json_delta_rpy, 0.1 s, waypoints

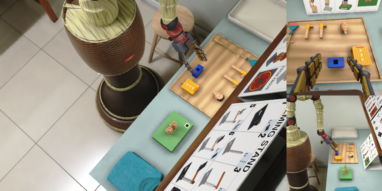R 415 258 90, 56 14 -82, 23 -97 -1, 75. Base. Camera 1010 -303 1541, -39 16 -91, 59 80 -12

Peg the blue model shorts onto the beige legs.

{"arm": {"position": {"x": 0.0, "y": 0.0, "z": -15.0}, "rotation": {"roll": -0.2, "pitch": -0.4, "yaw": 0.3}}, "base": {"forward": 0.5, "left": 0.2, "turn_left": 0.0}}
